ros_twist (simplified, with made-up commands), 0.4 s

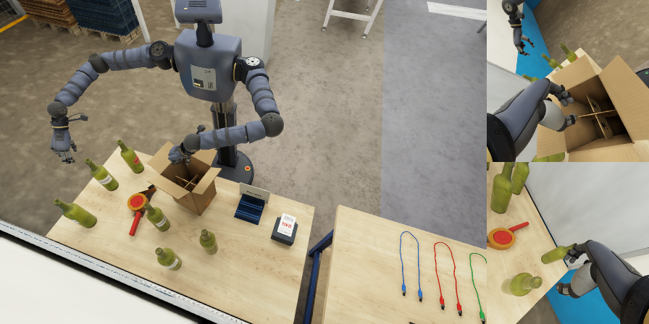R 577 -535 388, 10 -14 -99, 91 41 3, 52, tips 15 13 124, 23 80 125, 6 80 125, -10 40 66, -22 39 60. L 478 6 413, 1 5 -100, 9 100 5, 23, tips 15 -28 124, 23 -65 126, 6 -66 125, -10 -40 66, -22 -40 59. Base. Camera 983 424 1320, -53 -13 -84, -26 96 1

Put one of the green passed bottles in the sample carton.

right_twist: {linear: {x: -0.044, y: -0.003, z: -0.006}, angular: {x: -0.04, y: 0.07, z: 0.50}}
right_gripper: {position: 0.052}
right_thumb: {thumb_x: 0.000, thumb_y: 0.000, thumb_z: 0.000}
right_index: {index_x: 0.000, index_y: 0.000, index_z: 0.000}
right_middle: {middle_x: 0.000, middle_y: 0.000, middle_z: 0.000}
right_ring: {ring_x: 0.000, ring_y: 0.000, ring_z: 0.000}
right_little: {little_x: 0.000, little_y: 0.000, little_z: 0.000}
left_twist: {linear: {x: 0.000, y: 0.000, z: 0.000}, angular: {x: 0.00, y: 0.00, z: 0.00}}
left_gripper: {position: 0.023}
left_thumb: {thumb_x: 0.000, thumb_y: 0.000, thumb_z: 0.000}
left_index: {index_x: 0.000, index_y: 0.000, index_z: 0.000}
left_middle: {middle_x: 0.000, middle_y: 0.000, middle_z: 0.000}
left_ring: {ring_x: 0.000, ring_y: 0.000, ring_z: 0.000}
left_little: {little_x: 0.000, little_y: 0.000, little_z: 0.000}
cmd_vel: {linear: {x: 0.000, y: 0.000}, angular: {z: 0.000}}
